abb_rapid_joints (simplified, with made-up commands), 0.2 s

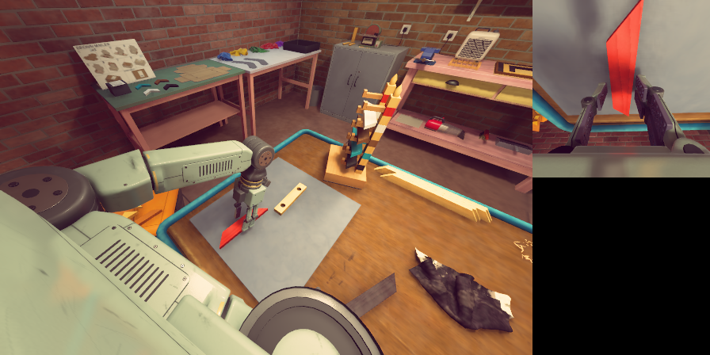R joints -99 110 96 126 75 92 -6, 465 257 44, -30 9 -95, -30 -95 0, 45. Torso joints 611. Base. Head 29 46. Camera 227 39 562, 61 33 -72, 48 -88 0
MoveAbsJ [-99.5,109.6,95.6,125.5,74.8,92.4,-5.5], v10, fine, tool0;
g_MoveTo 45.3;
Set_torso [611.2];
Set_base [0.0,0.0,0.0];
Set_head [28.6,45.8];

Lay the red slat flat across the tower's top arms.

MoveAbsJ [-99.0,108.8,96.9,125.7,76.0,91.6,-6.0], v60, fine, tool0;
Set_base [0.1,0.0,0.0];
